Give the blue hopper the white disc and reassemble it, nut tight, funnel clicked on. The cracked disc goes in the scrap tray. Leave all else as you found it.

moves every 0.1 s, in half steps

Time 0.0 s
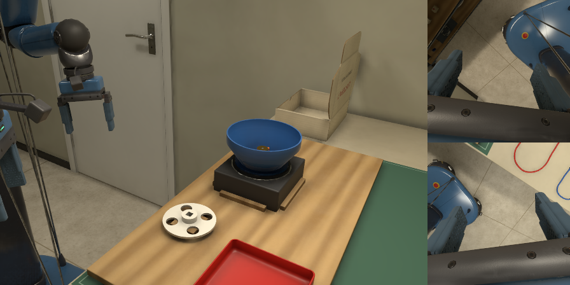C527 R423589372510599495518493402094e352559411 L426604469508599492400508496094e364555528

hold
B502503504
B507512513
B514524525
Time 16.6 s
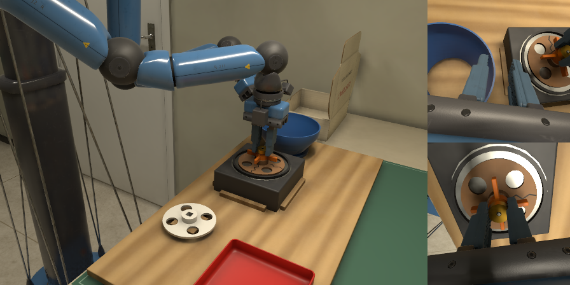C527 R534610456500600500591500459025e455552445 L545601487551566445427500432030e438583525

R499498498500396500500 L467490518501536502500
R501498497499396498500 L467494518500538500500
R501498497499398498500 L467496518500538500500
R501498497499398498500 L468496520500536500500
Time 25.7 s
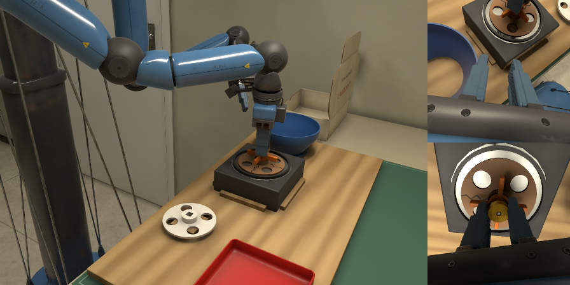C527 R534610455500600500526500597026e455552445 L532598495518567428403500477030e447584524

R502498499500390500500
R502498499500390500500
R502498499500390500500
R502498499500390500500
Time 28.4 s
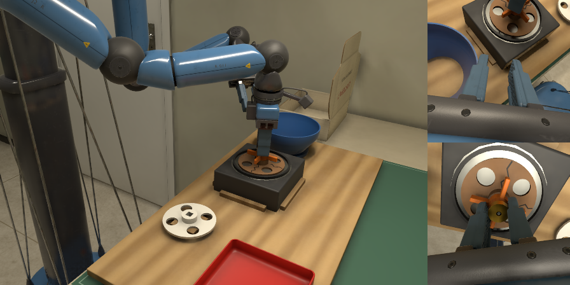C527 R534610455500600500492500400026e455552445 L532598495517567428403500477030e447584524

hold
R498498501
R498498501500526500500
R498500501500570500500
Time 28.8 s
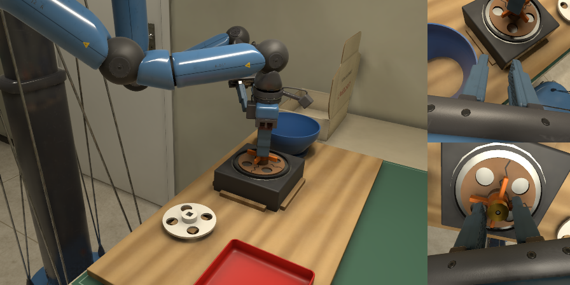C527 R534610455500600500484500401036e455552445 L532598495517567428403500477030e447584524

R500500500500598500500
R500500500500608500500
R500500500500610500500
R500500500500610500500
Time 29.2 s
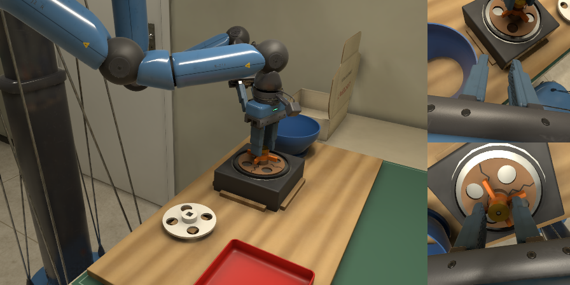C527 R534610455500600500419500441036e455552445 L532598495517567428403500477030e447584524

R500500500500610500500
R500500500500610500500
R498500501500610500500
R498498501500612500500
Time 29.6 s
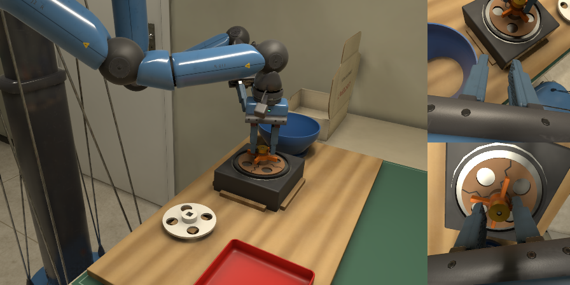C527 R534610455500600500401500510036e455553445 L532598495517567428403500477030e447584524

R500498500500612500500
R500500500500610500500
R500500500500610500500
R500500500500610500500
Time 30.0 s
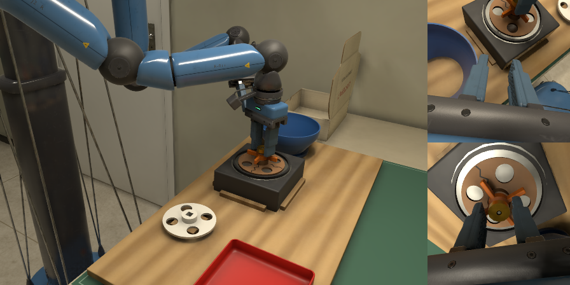C527 R534610455500600500450500587036e455553445 L532598495518567428403500477030e447584524

R500498500500610500500
R500498500500610500500
R500500500502610499500
R498500501502610499500
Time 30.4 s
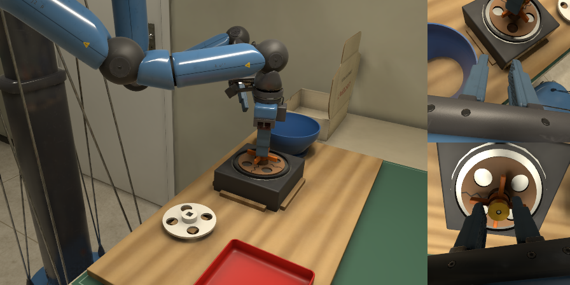C527 R534610455500600500531500595036e455552445 L532598495518567428403500477030e447584524

R497500499500610500500
R500500500501610502500
R500500500500610500500
R500498500500610500500
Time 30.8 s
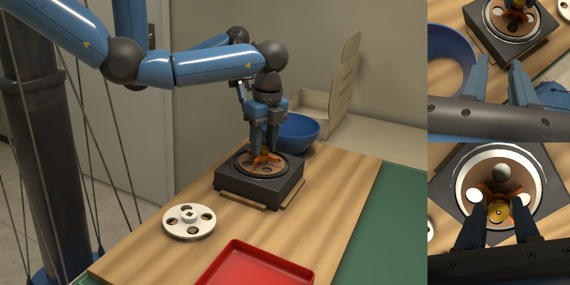C527 R534610455500600500592500540036e455552445 L532598495518567428403500477030e447584524

R500498500500610500500
R500498500500610500500
R500500500500610500500
R500500500500610500500
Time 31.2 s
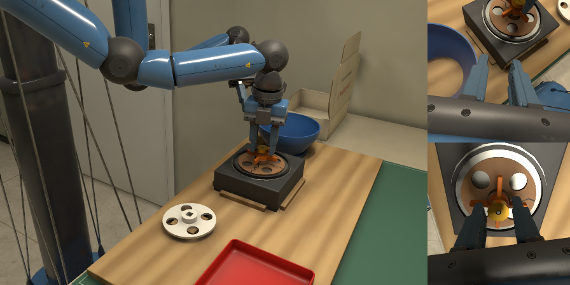C527 R534610455500600500591500459036e455552445 L532598495518567428403500477030e447584524

R500500500500610500500
R500500500500610500500
R500498500500586500500
R499498498500542500500
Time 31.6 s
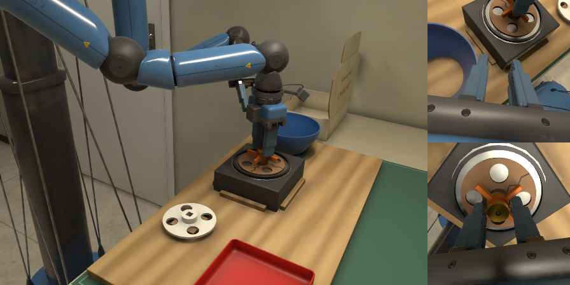C527 R534610455500600500538500407036e455552445 L532598495517567428403500477030e447584524

hold
R498500501
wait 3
R500500500
hold
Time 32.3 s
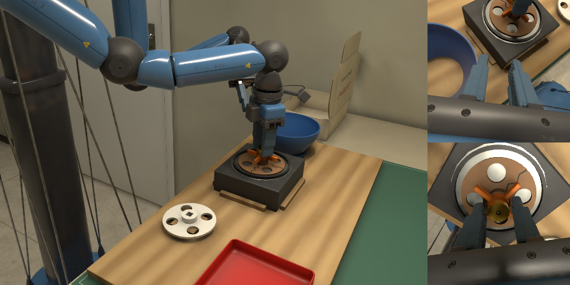C527 R534610455500600500533500406036e455552445 L532598495517567428403500477030e447584524

R500500500
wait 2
R498500501499500498463
hold
R500500500500500500500
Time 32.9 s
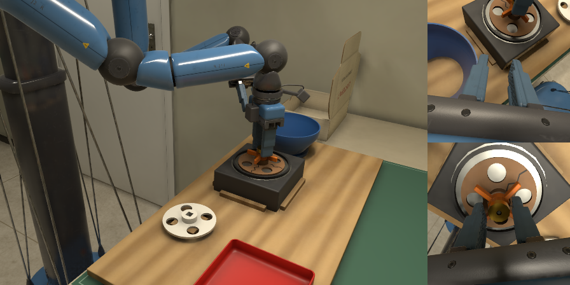C527 R534610455500600500533500406036e455553445 L532598495517567428403500477030e447584524

hold
hold
hold
R500500500500492500500
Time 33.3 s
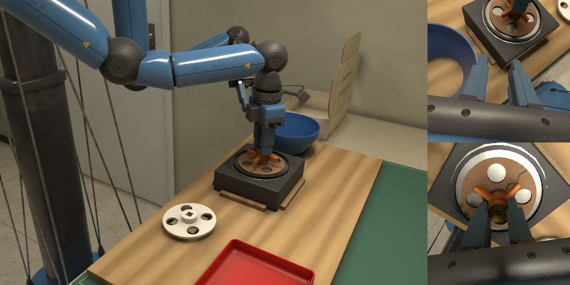C527 R534610455500600500533500406025e455552445 L532598495518567428403500477030e447584524

R500498500500454500500
R500498500500412500500
R500498500500394500500
R500498500500390500500
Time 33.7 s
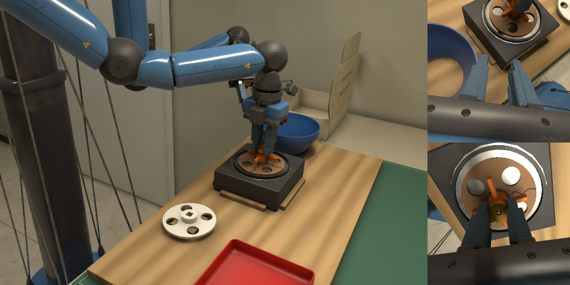C527 R534610455500600500578500437025e455553445 L532598495517567428403500477030e447584524

R500498500500390500500
R500498500500390500500
R500498500500390500500
R500498500500390500500
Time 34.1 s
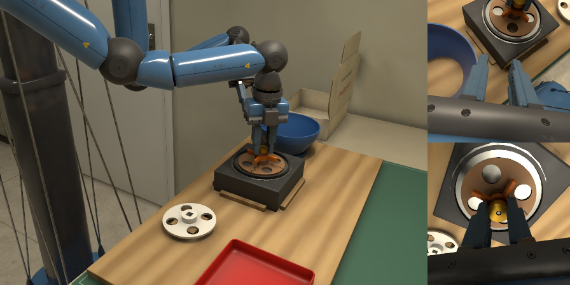C527 R534610455500600500599500516025e455552445 L532598495518567428403500477030e447584524

R500498500500390500500
R500498500500390500500
R500498500500390500500
R500498500500388500500
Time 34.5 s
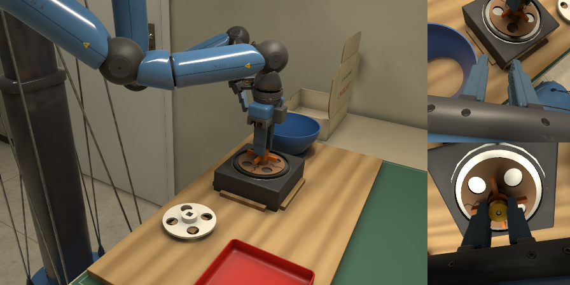C527 R534610455500600500546500589025e455552445 L532598495517567428403500477030e447584524

R500498500500388500500
R500498500500390500500
R500498500500390500500
R500498500500390500500
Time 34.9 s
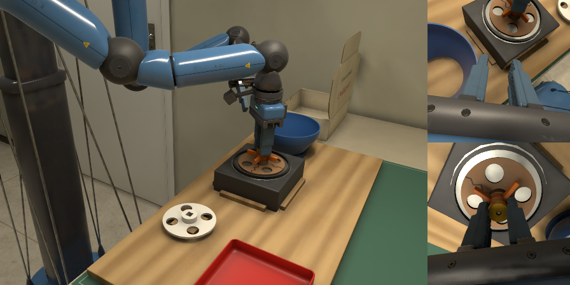C527 R534610455500600500464500593025e455552445 L532598495518567428403500477030e447584524

R500498500500390500500
R500498500500390500500
R500498500500390500500
R500498500500388500500
